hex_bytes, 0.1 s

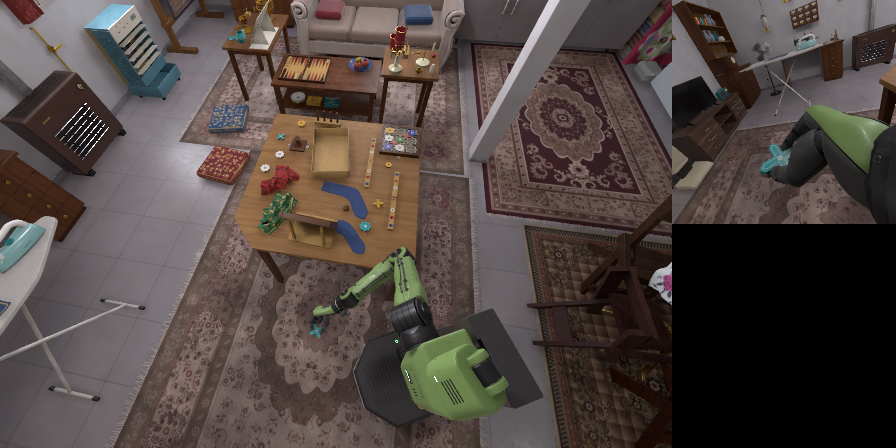R -127 1350 206, -27 65 -72, -94 0 35, 15, tips 16 25 124, 16 64 125, 7 45 63, -10 43 55. Base. Camera 1482, -2 87 49, 100 3 0

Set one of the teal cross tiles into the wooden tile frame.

800800800800800800FFF8008008008008008008008008008008008006777F889B
